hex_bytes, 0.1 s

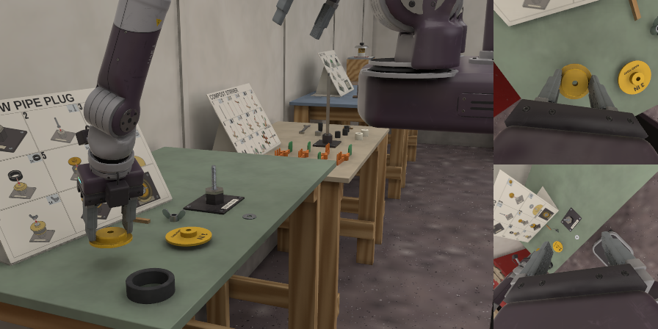R 110 -2 1186, -41 90 14, 82 30 49, 94. L -238 326 852, -17 93 32, 86 -1 50, 52. Base. Camera 395, 0 25 97, 100 1 0

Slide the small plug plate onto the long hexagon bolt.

8008008008008008000008AA8CC7DC7E680482C8CB800800800
